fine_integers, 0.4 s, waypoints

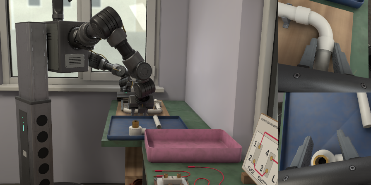R 158 -559 99, 40 58 -71, 82 -57 0, 46. L 370 -218 29, -48 -56 -67, -76 65 0, 29. Base. Camera -789 -1567 437, 68 72 -17, 73 -68 2
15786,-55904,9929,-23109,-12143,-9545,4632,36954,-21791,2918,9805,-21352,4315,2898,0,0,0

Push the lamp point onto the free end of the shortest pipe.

12013,-57976,9879,-22985,-12269,-9588,4632,36896,-21887,2898,9778,-21348,4324,0,0,0,1
